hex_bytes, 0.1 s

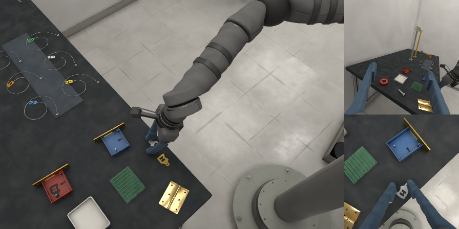R -61 778 330, -36 93 -5, -13 0 99, 28. L 70 525 -46, -93 7 36, 36 1 93, 124. Camera 799, 0 87 49, 100 0 0

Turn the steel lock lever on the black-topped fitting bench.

7FC801814800800800C62800800800800800800000
